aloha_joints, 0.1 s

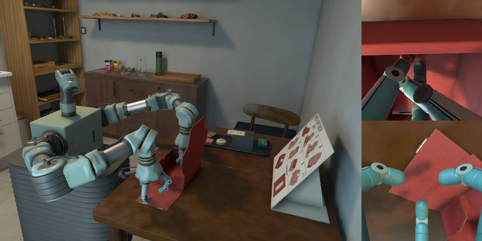R joints 106 44 -88 100 142 -111 4, 498 -201 37, 5 17 -98, 1 99 17, 46, tips 0 -31 133, 27 15 133, -26 16 133. L joints 109 19 -99 79 -107 110 44, 547 81 26, 0 0 -100, 93 36 0, 26, tips 0 -34 130, 11 -12 155, -10 -9 154. Torso joints 64. Base. Camera 793 -962 620, -24 91 -34, 96 27 4
[1.904, 0.329, -1.728, 1.382, -1.876, 1.924, 0.776, 0.19, 0.000, -0.034, 0.130, 0.011, -0.012, 0.155, -0.010, -0.009, 0.154, 1.843, 0.774, -1.542, 1.743, 2.476, -1.929, 0.062, 0.32, 0.000, -0.031, 0.133, 0.027, 0.015, 0.133, -0.026, 0.016, 0.133, 0.064, 0.000, 0.000, 0.000]

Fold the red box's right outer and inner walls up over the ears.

[1.877, 0.336, -1.732, 1.402, -1.889, 1.899, 0.800, 0.25, 0.000, -0.034, 0.130, 0.024, -0.021, 0.158, -0.012, -0.007, 0.154, 1.869, 0.751, -1.594, 1.704, 2.502, -1.940, 0.157, 0.32, 0.000, -0.030, 0.133, 0.026, 0.015, 0.133, -0.026, 0.015, 0.133, 0.063, 0.000, 0.000, 0.000]
